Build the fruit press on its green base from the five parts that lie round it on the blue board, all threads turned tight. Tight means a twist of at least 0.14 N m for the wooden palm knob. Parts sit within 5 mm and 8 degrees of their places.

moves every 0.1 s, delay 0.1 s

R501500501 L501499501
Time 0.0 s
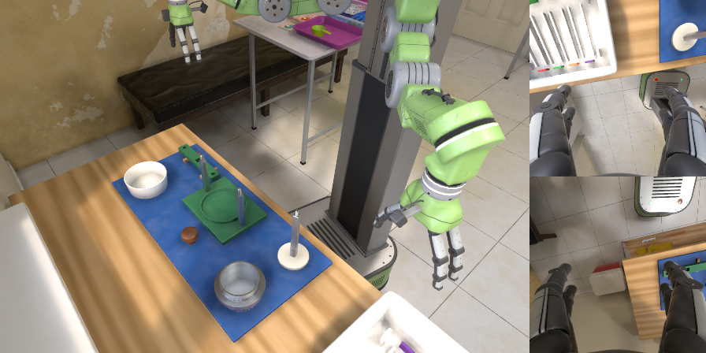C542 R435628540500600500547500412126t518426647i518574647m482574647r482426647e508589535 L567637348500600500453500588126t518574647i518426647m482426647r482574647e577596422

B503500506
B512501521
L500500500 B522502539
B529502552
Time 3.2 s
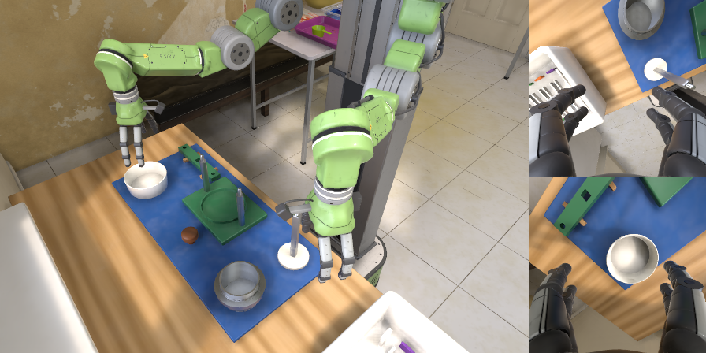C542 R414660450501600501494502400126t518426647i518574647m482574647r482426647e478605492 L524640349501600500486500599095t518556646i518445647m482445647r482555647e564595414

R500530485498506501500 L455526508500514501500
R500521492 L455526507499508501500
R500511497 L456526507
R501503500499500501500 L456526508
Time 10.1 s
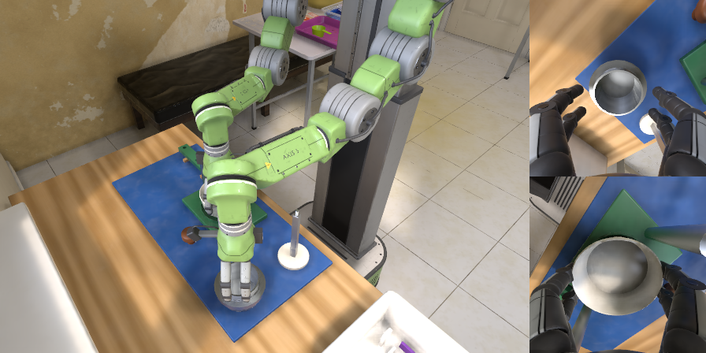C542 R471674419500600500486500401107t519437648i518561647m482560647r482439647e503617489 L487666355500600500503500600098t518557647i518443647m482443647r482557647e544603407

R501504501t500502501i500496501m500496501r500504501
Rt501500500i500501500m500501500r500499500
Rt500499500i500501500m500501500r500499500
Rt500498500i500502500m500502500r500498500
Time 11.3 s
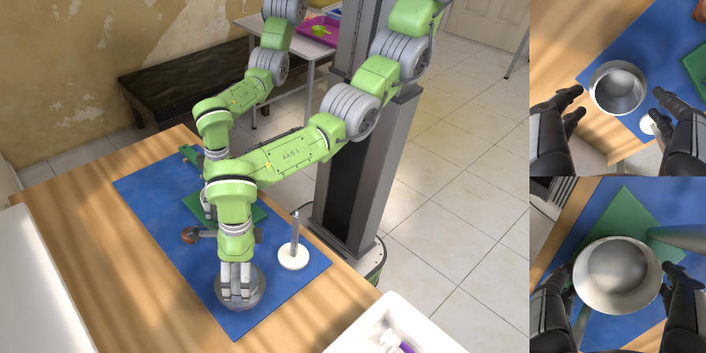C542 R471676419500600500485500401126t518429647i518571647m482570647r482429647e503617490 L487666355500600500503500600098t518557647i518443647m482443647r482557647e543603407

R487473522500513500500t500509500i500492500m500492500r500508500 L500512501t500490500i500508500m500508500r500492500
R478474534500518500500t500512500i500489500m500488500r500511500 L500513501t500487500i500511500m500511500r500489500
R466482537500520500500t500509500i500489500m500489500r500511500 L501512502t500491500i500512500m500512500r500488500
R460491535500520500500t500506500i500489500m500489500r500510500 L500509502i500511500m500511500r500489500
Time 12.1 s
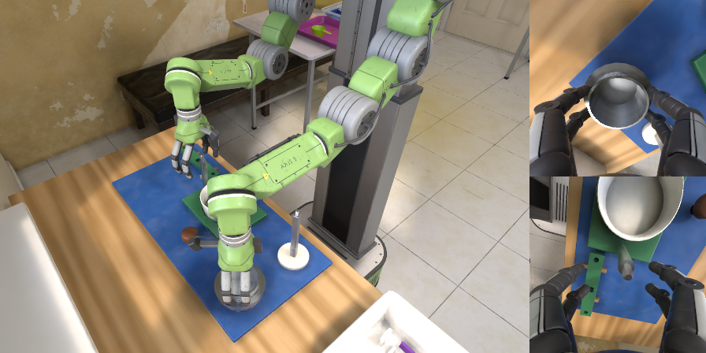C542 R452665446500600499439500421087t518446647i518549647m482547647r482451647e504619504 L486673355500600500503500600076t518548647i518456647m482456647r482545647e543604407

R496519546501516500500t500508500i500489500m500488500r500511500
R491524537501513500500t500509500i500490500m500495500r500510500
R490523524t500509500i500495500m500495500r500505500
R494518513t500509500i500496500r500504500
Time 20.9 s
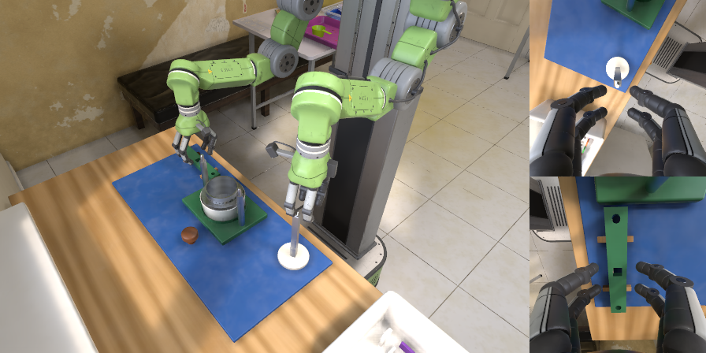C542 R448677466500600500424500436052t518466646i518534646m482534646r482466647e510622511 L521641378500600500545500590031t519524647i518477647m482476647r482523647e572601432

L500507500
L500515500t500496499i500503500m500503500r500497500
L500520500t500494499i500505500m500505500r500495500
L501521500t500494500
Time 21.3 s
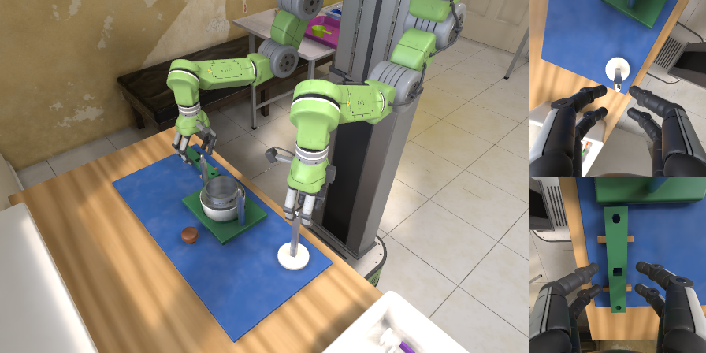C542 R448677466500600500424500436052t518466646i518534646m482534646r482466647e510622511 L521647378500600500545500590026t519521646i518479647m482478647r482521647e572604432

L501518501t500495500i500505500m500505500r500495500
L501514501t500495500i500505500m500505500r500495500
L501507501t500495500i500505500m500505500r500495500
Lt500495500i500505500m500505500r500495500
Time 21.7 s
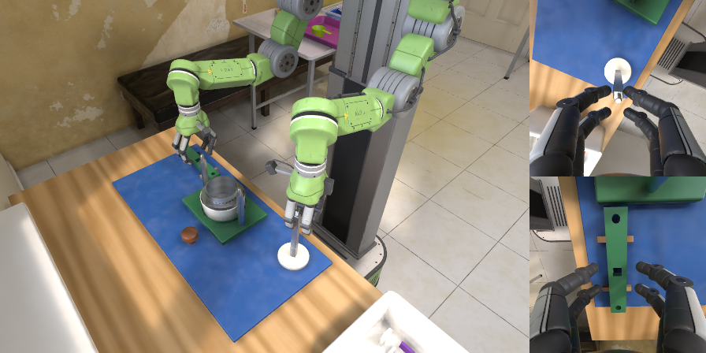C542 R448677466500600500424500436052t518466646i518534646m482534646r482466647e510622511 L521653378500600500545500590015t519515646i518484647m482484647r482516647e572606433

Lt500498500i500505500m500505500r500495500
Lt500501500i500501500m500505500r500495500
Lm500505500r500495500
Lm500505500r500495500
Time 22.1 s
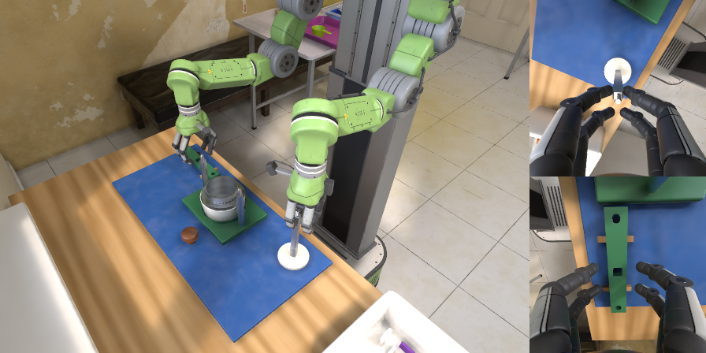C542 R448677466500600500424500436052t518466646i518534646m482534646r482466647e510622511 L521653378500600500545500590012t519514647i518486647m482489647r482511647e572607433

Lm500505500r500495500
Lt500498499i500503499m500501499r500499499
Lt500490496i500513494m500511494r500489494
Lt500483493i500524489m500521488r500479488
Lt500479490i500529484m500526484r500474484
hold
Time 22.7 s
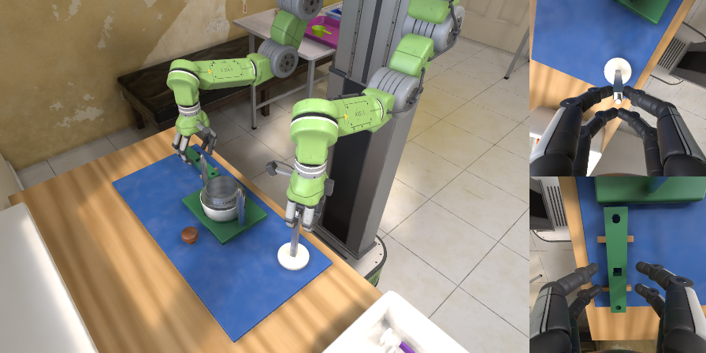C542 R448677466500600500424500436052t518466646i518534646m482534646r482466647e510622511 L521653378500600500545500590008t519512646i518488646m482495645r482505645e572607433

L501498501m500525485
L500489504500501500500
L500479508500503500500
L499471518500505500500
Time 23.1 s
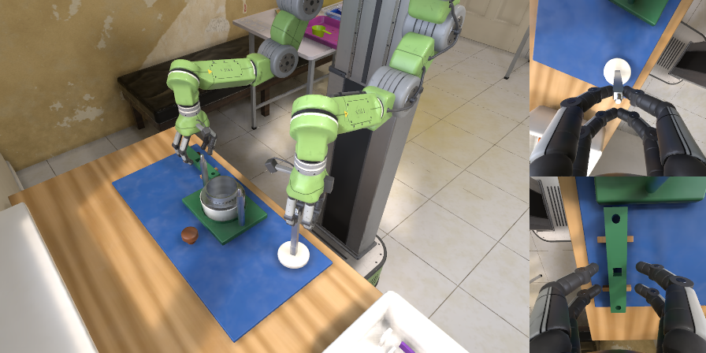C542 R448677466500600500424500436052t518466646i518534646m482534646r482466647e510622511 L521649379500600500546500589008t519512646i518488646m482495645r482505645e573605434

L497466529500507500500
L495465537501508500500
L492468540501509500500e508482509
Re500500500 L485474540501509500500e503487504
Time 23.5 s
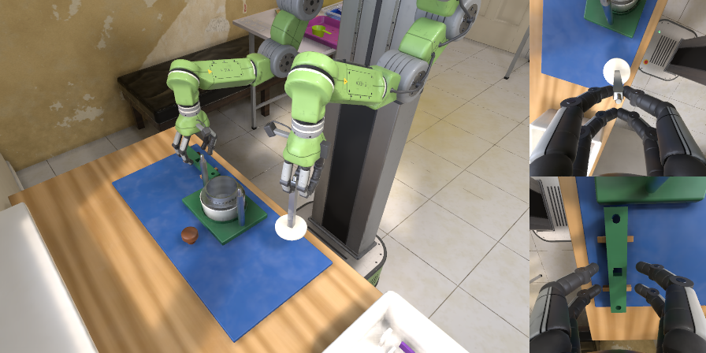C542 R448677466500600500424500436052t518466646i518534646m482534646r482466647e510621511 L519635393500600499556501583008t519512646i518488646m482495645r482505645e577597438

Re500501500 L478478539501508500500e497487500
L471483536501508500500e489490496
L465489533501508500500e481494494
L460492530501508500500
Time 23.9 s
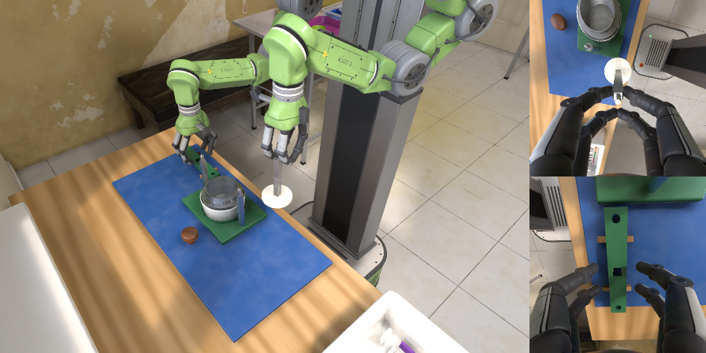C542 R448677466500600500424500436052t518466646i518534646m482534646r482466647e510622511 L507628408500600499565501576008t519512646i518488646m482495645r482505645e573593437

L458492526501508501500
L456491520501509501500
L454492513501508501500
L455496504501506501500
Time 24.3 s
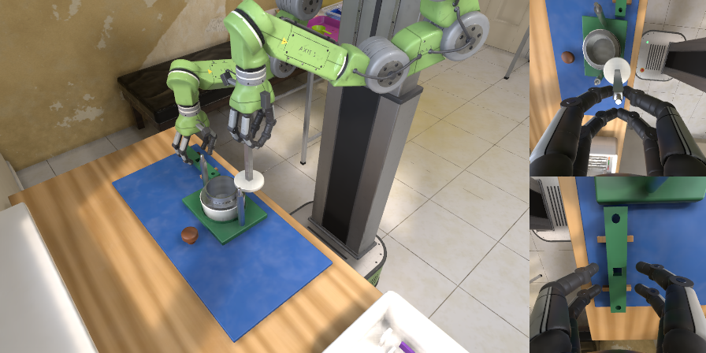C542 R448677466500600500424500436052t518466646i518534646m482534646r482466647e510622511 L491625416501600500573500568008t519512646i518488646m482495645r482505645e562591435

L460500498500504501500
L470503497
L482504498
L493503500
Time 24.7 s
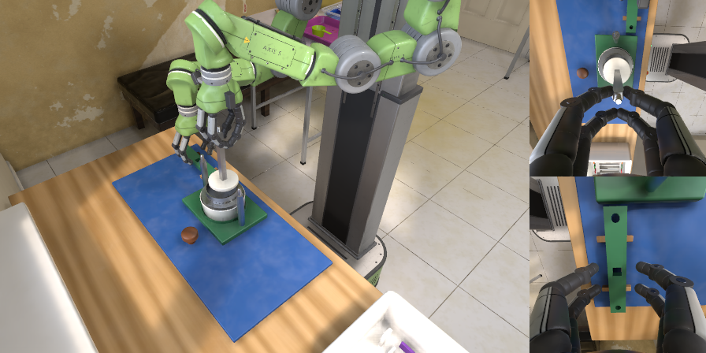C542 R448677466500600500424500436052t518466646i518534646m482534646r482466647e510622512 L475626415501600500576499565008t519512646i518488646m482495645r482505645e546589432

L499500500
hold
hold
Re499501499 L501504501500501501500e502500500
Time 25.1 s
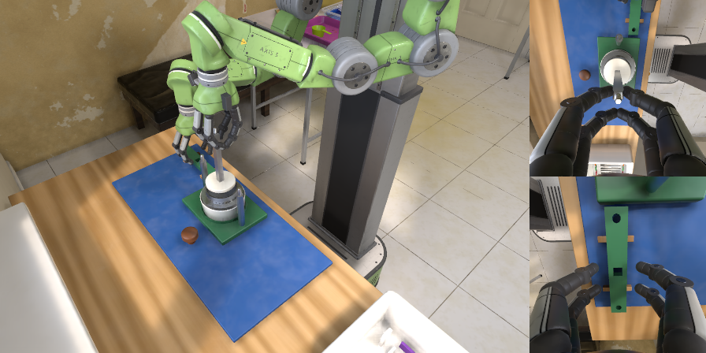C542 R448677466500600500424500436052t518466646i518534646m482534646r482466647e510622512 L474627416500600500576500565008t519512646i518488646m482495645r482505645e545590432

L501509501
L502510501
L502510501
Re500501500 L501512501e502502500
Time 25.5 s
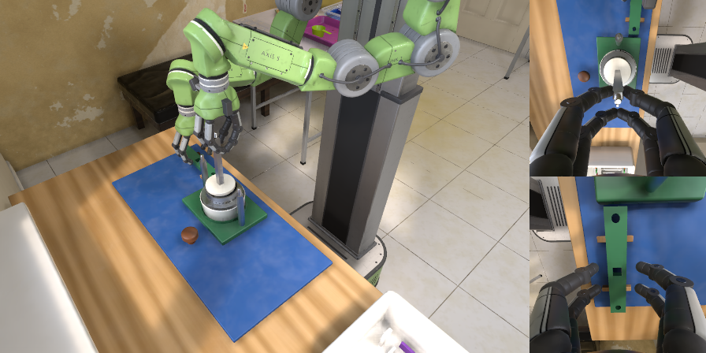C542 R448677466500600500424500436052t518466646i518534646m482534646r482466647e510622511 L474630416500600500577500564008t519512646i518488646m482495645r482505645e546591432

L501515500e502502500
L501518500e503506500
L502522500e502511500
Re500498500 L501522500e502514500
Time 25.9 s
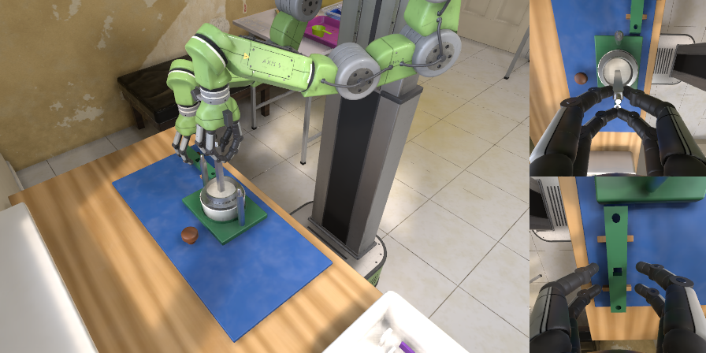C542 R448677466500600500424500436052t518466646i518534646m482534646r482466647e510623511 L474639416500600500577500564008t519512646i518488646m482495645r482505645e548594433

L501520500e502512500
L501514501
L502511501t500485493i500522490m500519490r500481490
L501506501t500495498i500508497m500507497r500493497
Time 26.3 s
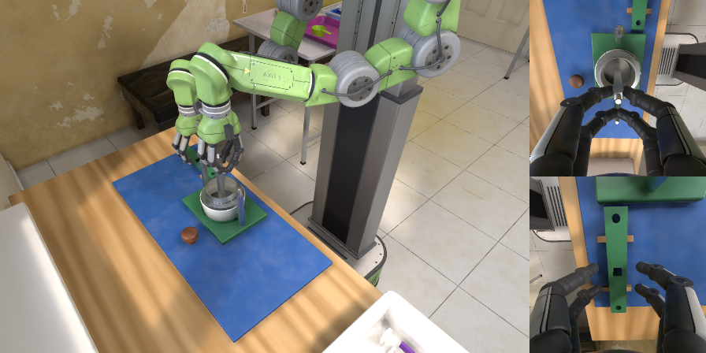C542 R448677466500600500424500436052t518466646i518534646m482534646r482466647e510622511 L474646416500600500577500564008t519512646i518488646m482495645r482505645e548598433

L501503500t500501500i500499500m500499500r500501500
Lt500501500i500499500m500499500r500501500
Lt500502500i500499500m500499500r500501500
Lt500502500i500498500m500498500r500502500
Lt500506500i500495500m500493500r500507500
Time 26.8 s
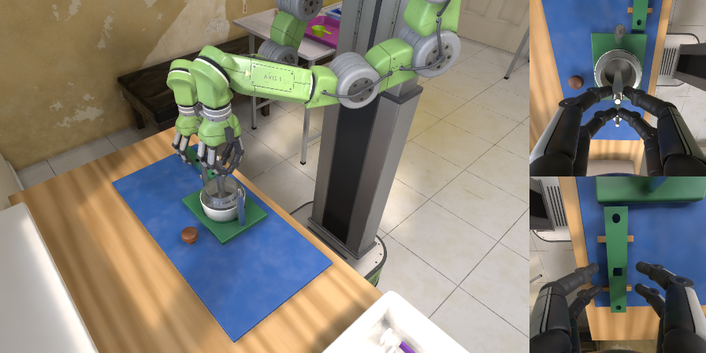C542 R448677466500600500424500436052t518466646i518534646m482534646r482466647e510622511 L474647416499600500577501564012t519514646i518486647m482493646r482507646e549599433

Lt500509500i500489500m500486501r500514501
Lt500507500i500492500r500513501
Li500496500m500491501
Lr500505500
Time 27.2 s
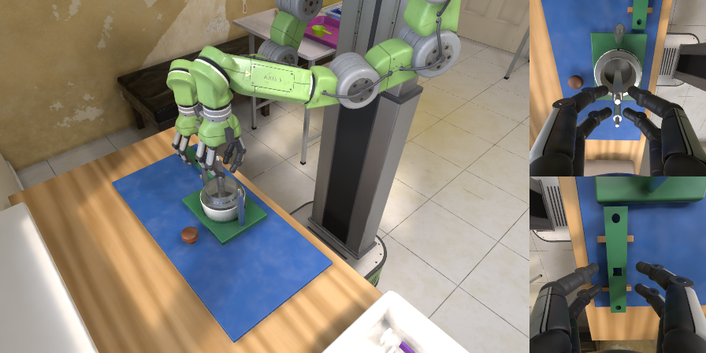C542 R448677466500600500424500436052t518466646i518534646m482534646r482466647e510622511 L474647416499600500577500564029t519522647i518477647m482482646r482518646e549599433

R501500500 L501498500m500498500
R501504500 L503490499
R502509500500501500500t500502500i500497500m500498500r500503500 L506481497m500499500
R502512500t500508500i500492500m500492500r500508500 L516477489
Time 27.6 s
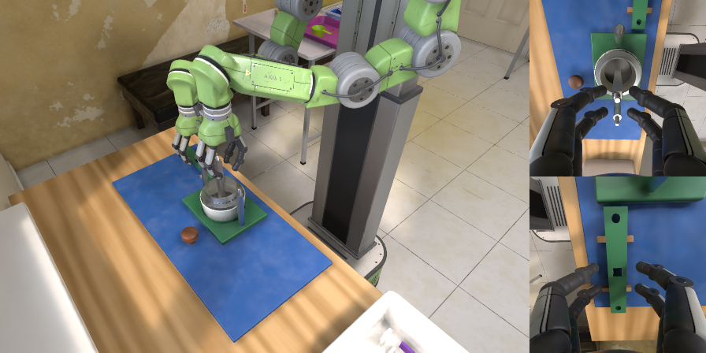C542 R448678466500600500424500436052t518466646i518534646m482534646r482466647e510622511 L475646416499600500577501564030t519523647i518477647m482478647r482523646e549598433

R502513500t500511500i500488500m500488500r500512500 L526479480
R501511501t500511500i500488500m500488500r500512500 L534487474501500499500
R501507500t500508500i500493500 L537495471
R501504500t500503499i500494498m500494498r500506498 L538500470500500499500e521504498
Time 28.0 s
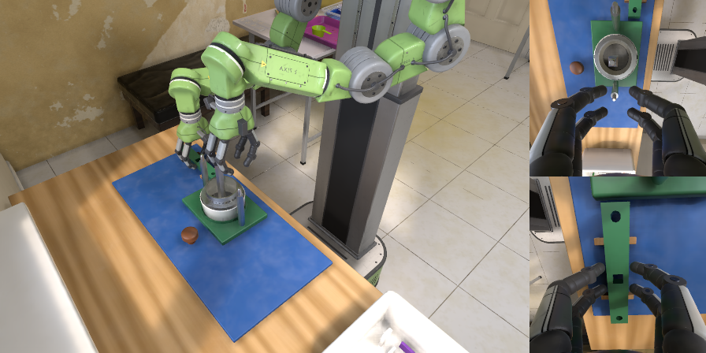C542 R448683466501600500423500436031t518476646i518524647m482524646r482476647e510623512 L484638408499600500577501564030t519523647i518477647m482477647r482523646e555595432

Rt500508497i500486495m500487495r500514495e500502500 L537501471e519507499
Rt500514494i500478491m500479491r500522491 L537501471
Rt500514495m500479492 L537501471
L535502473
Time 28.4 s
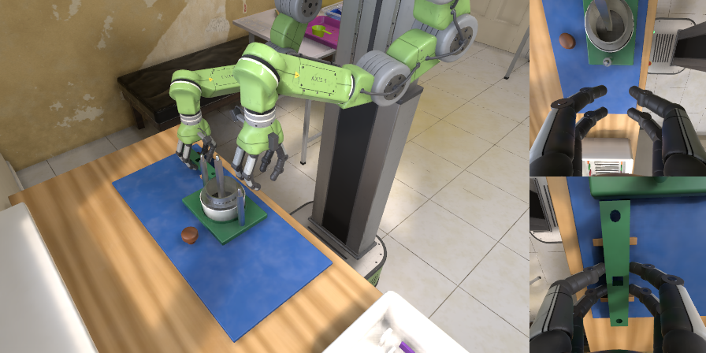C542 R448684466500600500423500436027t518478646i518521646m482521646r482479646e510624512 L499638396499600501577500564030t519523647i518477647m482477647r482523646e564597432

L531501477
L524501482
L516501488
L508500494
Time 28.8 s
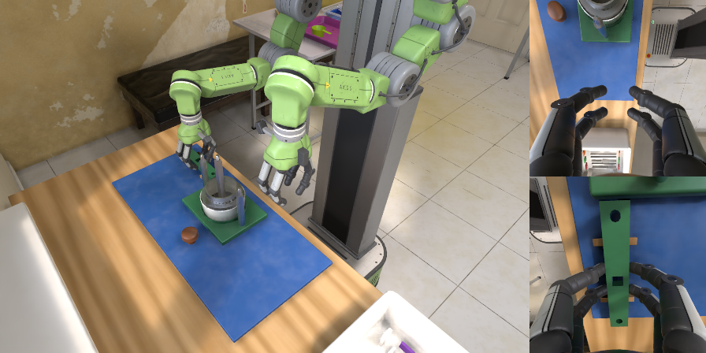C542 R448684466500600500423500436027t518479646i518521646m482521645r482479646e510624512 L513639385499600501577500564030t519523647i518477647m482477647r482523646e570598432

hold
hold
hold
R501488500
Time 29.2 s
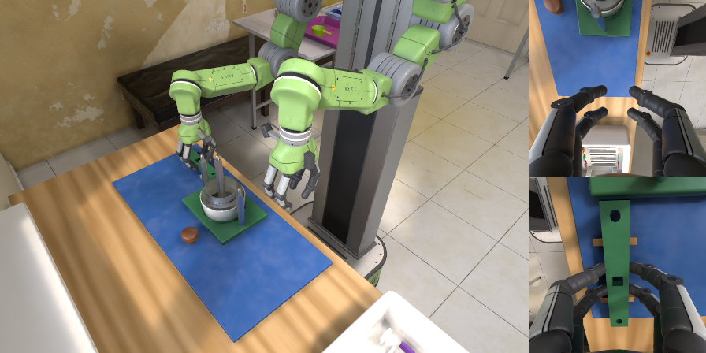C542 R448684466500600500423500436027t518479646i518521646m482521645r482479646e510624512 L514639384500600501577500564030t519523647i518477647m482477647r482523646e570598432

R502475498
R503460494
R505451491e494486494 Le500501500
R506445488
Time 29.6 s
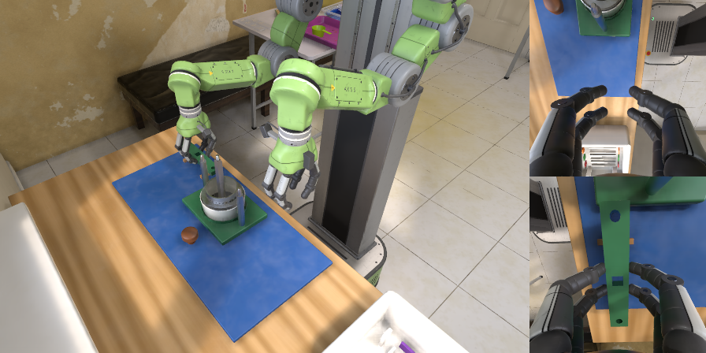C542 R449675465500600500423500436027t518478646i518521646m482521645r482479646e510622511 L514639384500600500577500564030t519523647i518477647m482477647r482523646e570598432

R507445486
R507446486
R508446484501500500500
R511449479
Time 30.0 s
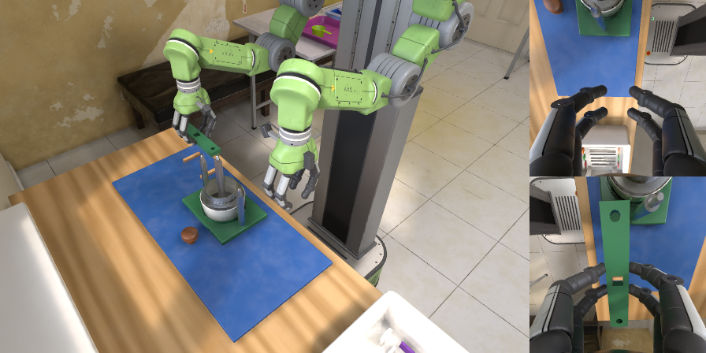C542 R452653459500600500423500436027t518478646i518521646m482521645r482479646e507615508 L514639384500600500577500564030t519523647i518477647m482477647r482523646e570598432

R514455473
R519466464
R522479457
R524490453
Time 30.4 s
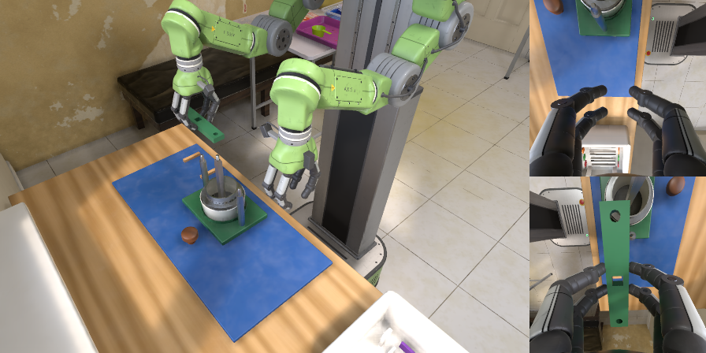C542 R457635448500600501423500436027t518478646i518521646m482521645r482479646e504600502 L514639384500600500577500564030t519523647i518477647m482477647r482523646e570598432

R524496452
R523499455
R521501460
R516503471
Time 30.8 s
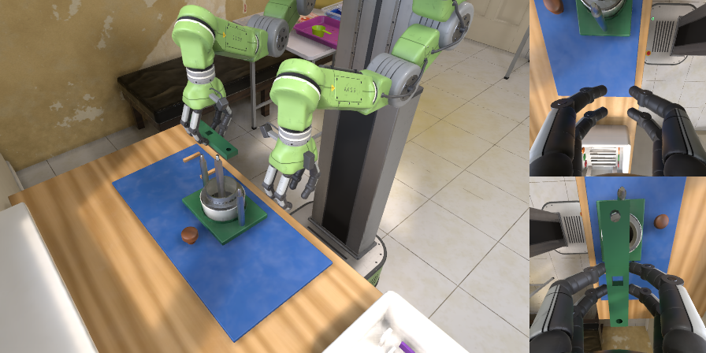C542 R468633426500600502423501436027t518478646i518521646m482521645r482479646e501598488 L514639384500600500577500564030t519523647i518477647m482477647r482523646e570598432

R510504482
R505502492
hold
hold
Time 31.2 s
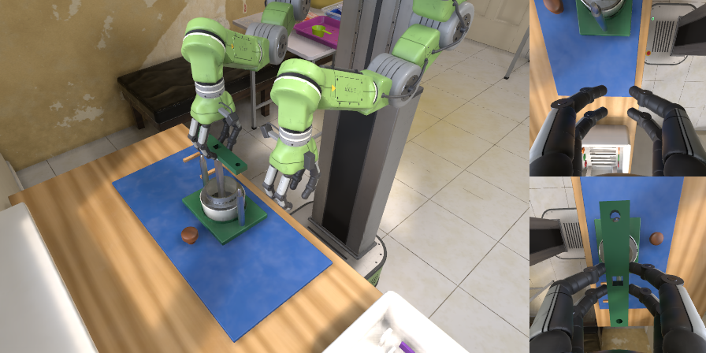C542 R472635419500600501423501436027t518478646i518521646m482521645r482479646e501599485 L514639384500600500577500564030t519523647i518477647m482477647r482523646e570598432

hold
R500499501
R500500501
R499503501499500500500
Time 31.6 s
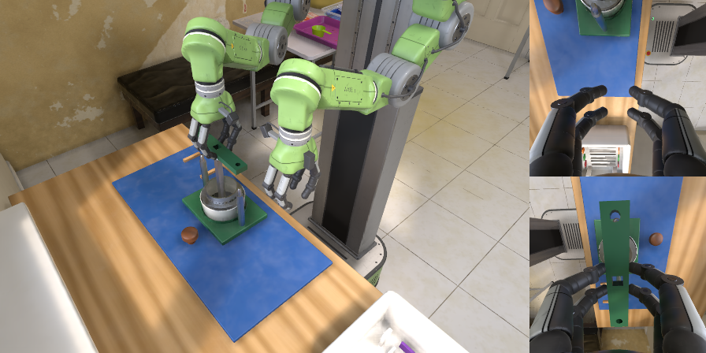C542 R472635419500600501423500436027t518478646i518521646m482521645r482479646e501600485 L514639384500600500577500564030t519523647i518477647m482477647r482523646e570598432

R499507502
R500510502
R500511501e501506502
R500511501e501504503
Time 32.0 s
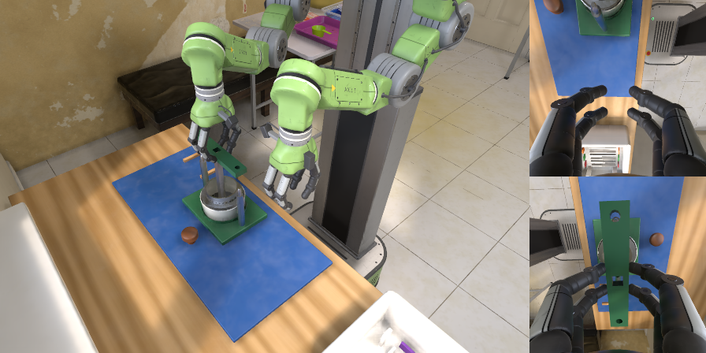C542 R471638419500600500423500436027t518478646i518521646m482521645r482479646e501602485 L514639384500600500577500564030t519523647i518477647m482477647r482523646e570598432

R500511501e501504503
R501511501e501504504
R501512501
R501514501
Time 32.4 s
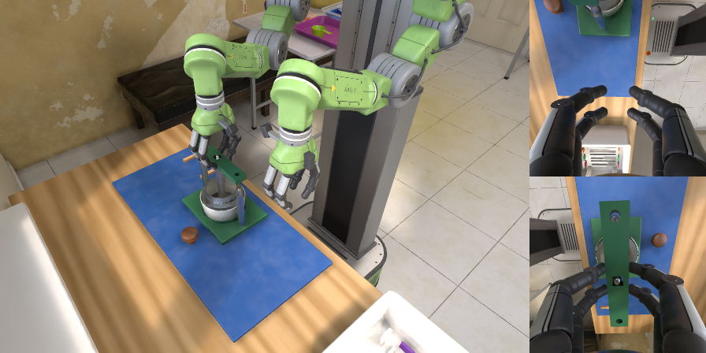C542 R471644419500600500423500436027t518478646i518521646m482521645r482479646e502605486 L514639384500600500577500564030t519523647i518477647m482477647r482523646e570598432

R501514500
R501512500
R501510501
R501510502
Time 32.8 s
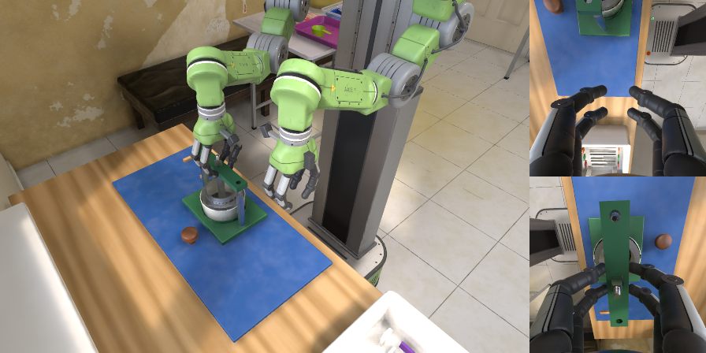C542 R471649419500600500423500436027t518478646i518521646m482521645r482479646e502607487 L514639384500600500577500564030t519523647i518477647m482477647r482523646e570598432

R501510501
R501509501
R500508501t500511496i500485495m500485495r500516494
R500505501t500504499i500495499m500495499r500506499
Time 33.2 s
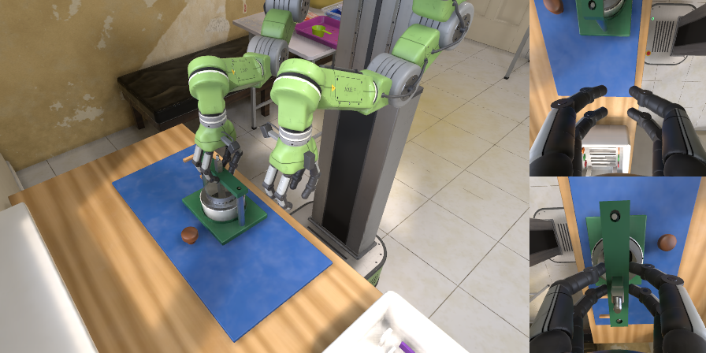C542 R471654419500600500423500436027t518478646i518521646m482521645r482479646e502610487 L514639384500600500577500564030t519523647i518477647m482477647r482523646e570598432

R500502501t500499500i500501500m500501500r500499500
Rt500499500i500501500m500501500r500499500
Rt500498500i500502500m500502500r500499500
Rt500498500i500502500m500502500r500498500
Rt500494500i500506500m500506500r500494500
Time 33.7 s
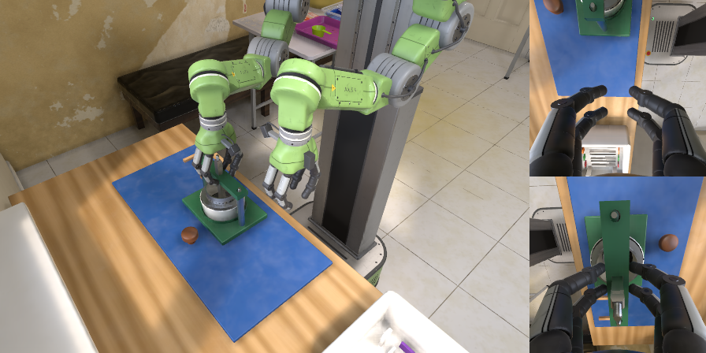C542 R471655419500600500423500436032t518476646i518523646m482524646r482476646e502610488 L514639384500600500577500564030t519523647i518477647m482477647r482523646e570598432

Ri500507500m500506500r500493500
Rt500496500
R501498501500499500500t500498500m500503500
R501489501500493500500t500497500i500504500m500504500r500497500
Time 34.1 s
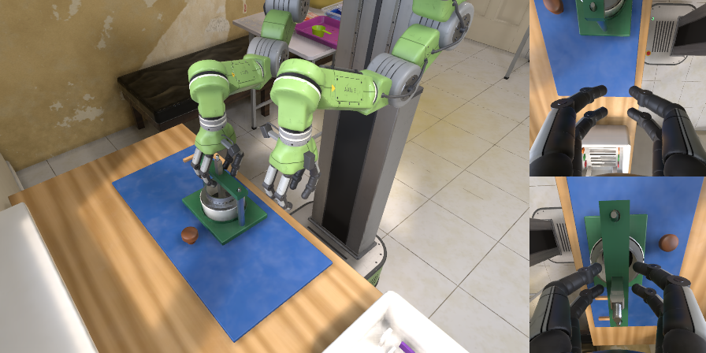C542 R471655419500600500423500436044t518470646i518530646m482529646r482470646e502610488 L514639384500600500577500564030t519523647i518477647m482477647r482523646e570598432

R501478501500485500500
R500464501500476501500
R500455500500469500500
R495453493500465500500t500499501m500501501
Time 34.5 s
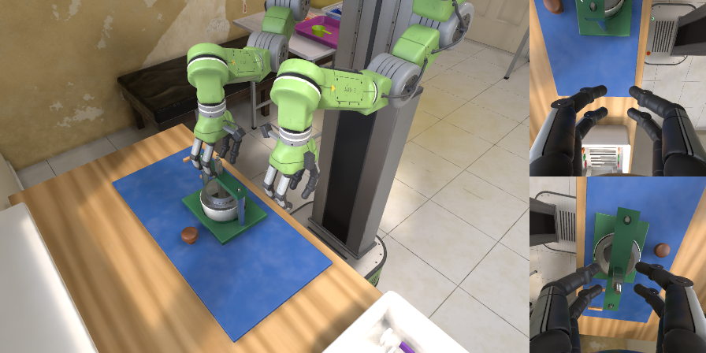C542 R471644419499600499442499418049t518468646i518533646m482532646r482468646e502606487 L514639384500600501577500564030t519523647i518477647m482477647r482523646e570598432

R489460485500464500500
R482479475501464500500
R477501468501465500500e483477470 Le500501500
R477521468500465500500
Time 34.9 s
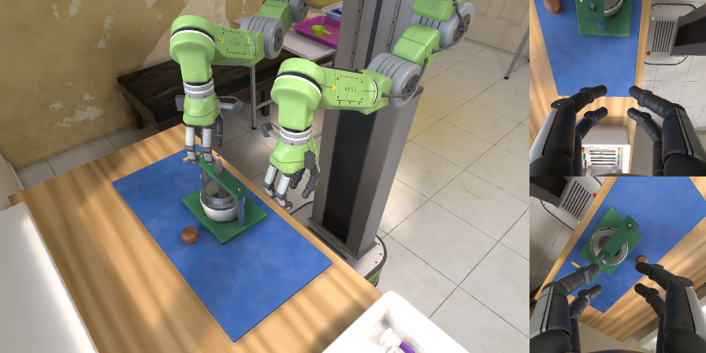C542 R466632411500600500490500400050t518467647i518533646m482533647r482468646e498593480 L514639384500600500577500564030t519523647i518477647m482477647r482523646e570598432

R481534473499465501500
R486543480498465501500
R489545484498464501500
R490547486498464500500
